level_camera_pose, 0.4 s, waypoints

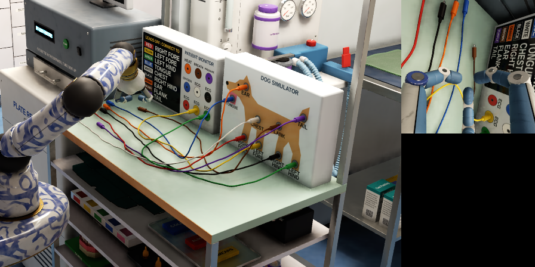R -168 750 1977, 9 74 66, 85 -41 34, 22, tips 0 -19 132, 16 9 133, -17 10 133. Base. Camera 842, 2 40 92, 100 -5 0
R458688744509574566585459534022t500500500i500500500m500500500 B500500500

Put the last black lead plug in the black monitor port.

R439693755479583553559468574023i499500500
